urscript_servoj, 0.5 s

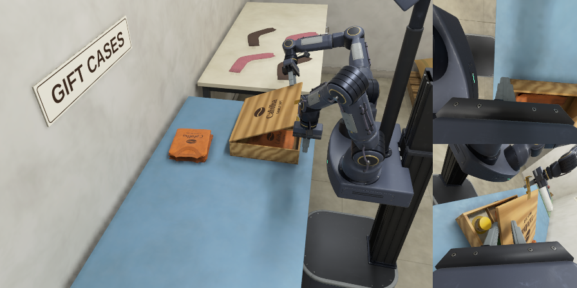R joints 79 51 71 86 -12 94 -170, 373 -328 194, -20 84 -51, 35 55 76, 27. L joints 2 20 38 134 -39 49 -24, 276 94 135, 1 -1 -100, 100 0 1, 0. Torso joints 510. Base. Camera 276 1348 1113, 23 -76 -61, -97 -26 -5
servoj([1.3759, 0.8861, 1.2452, 1.5006, -0.2056, 1.6475, -2.9626]) # right
rq_move(193) # right
servoj([0.0323, 0.3542, 0.6623, 2.3319, -0.6774, 0.8631, -0.4141]) # left
rq_move(255) # left
set_torso([0.510])
set_base([0.000, 0.000, 0.0000])

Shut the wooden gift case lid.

servoj([1.4989, 1.0158, 1.4241, 1.6338, -0.4600, 1.5570, -2.9874]) # right
servoj([0.0319, 0.3549, 0.6617, 2.3325, -0.6789, 0.8620, -0.4128]) # left
